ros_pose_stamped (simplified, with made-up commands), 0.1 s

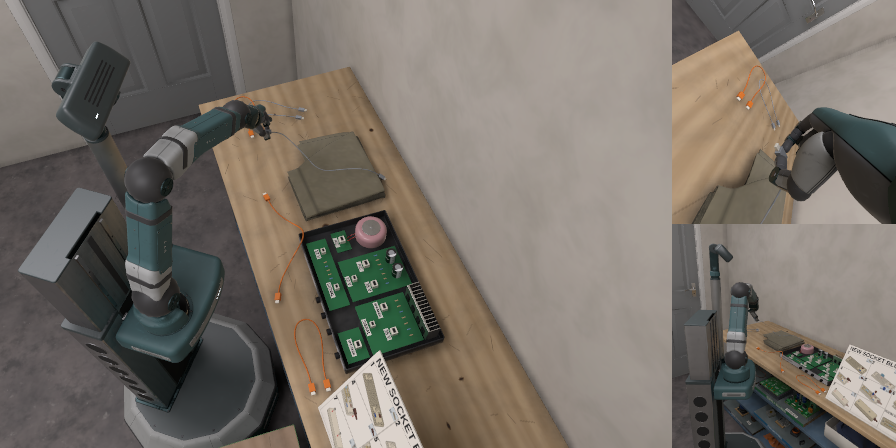R 141 591 177, 38 15 -91, -37 93 0, 2, tips 18 34 106, 19 57 108, 7 45 62. Base. Camera 674 -448 1410, -16 53 -83, 96 30 0
pose: {position: {x: 0.1413, y: 0.5912, z: 0.1773}, orientation: {x: -0.183, y: 0.961, z: 0.038, w: 0.206}}
gripper: {position: 0.0019}
thumb: {thumb_x: 0.0180, thumb_y: 0.0341, thumb_z: 0.1065}
index: {index_x: 0.0187, index_y: 0.0568, index_z: 0.1076}
middle: {middle_x: 0.0066, middle_y: 0.0453, middle_z: 0.0622}
base: {forward: 0.0000, left: 0.0000, turn_left: 0.000}

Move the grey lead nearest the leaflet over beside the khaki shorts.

pose: {position: {x: 0.1111, y: 0.5847, z: 0.1363}, orientation: {x: -0.206, y: 0.956, z: 0.043, w: 0.205}}
gripper: {position: 0.0000}
thumb: {thumb_x: 0.0190, thumb_y: 0.0441, thumb_z: 0.1015}
index: {index_x: 0.0210, index_y: 0.0458, index_z: 0.1002}
middle: {middle_x: 0.0066, middle_y: 0.0445, middle_z: 0.0622}
